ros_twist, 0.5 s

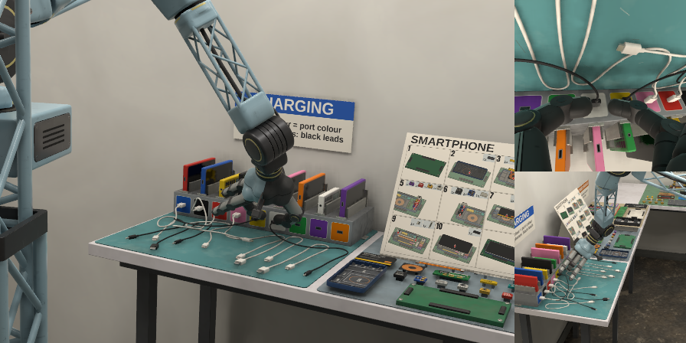R 716 -402 46, 62 1 -78, 18 97 16, 19, tips 0 -22 158, 30 125 157, 0 20 160, -30 125 157. Camera -938 -542 495, 97 10 -20, 12 -99 5

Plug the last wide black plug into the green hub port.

twist: {linear: {x: -0.066, y: 0.046, z: 0.033}, angular: {x: 0.13, y: 0.14, z: -0.37}}
gripper: {position: 0.019}
thumb: {thumb_x: 0.000, thumb_y: 0.000, thumb_z: 0.000}
index: {index_x: 0.000, index_y: 0.000, index_z: 0.000}
middle: {middle_x: 0.000, middle_y: 0.000, middle_z: 0.000}
ring: {ring_x: 0.000, ring_y: 0.000, ring_z: 0.000}
